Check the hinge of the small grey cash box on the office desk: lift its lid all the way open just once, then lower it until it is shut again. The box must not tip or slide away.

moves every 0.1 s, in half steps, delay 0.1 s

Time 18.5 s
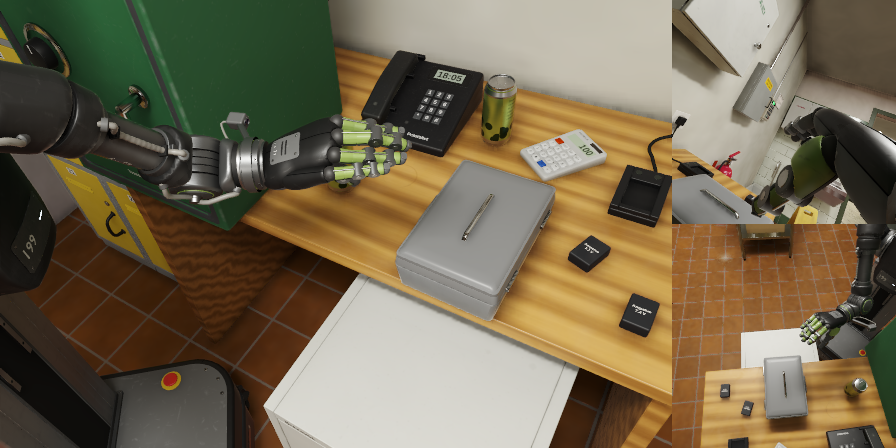C547 R499611379580558511559423475084t516498613i525598610m507602615r489601610l471597591e416549337

done
